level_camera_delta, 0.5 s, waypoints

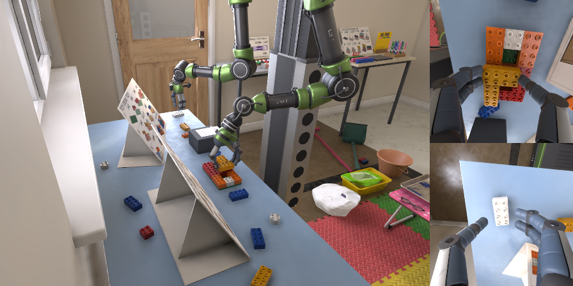R -207 597 1565, 0 100 0, 57 0 -82, 46, tips 0 -32 146, 12 30 146, -12 31 146. L 45 599 953, 2 100 0, -90 1 -43, 58, tips 0 37 145, 12 -38 146, -12 -38 146. Base. Camera 660, 0 47 88, 100 -1 0

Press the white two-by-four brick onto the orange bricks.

R498538500500498500478t500510498i500491499m500491499 L498508504500500500486t500477494i500519497m500519496 B500500500
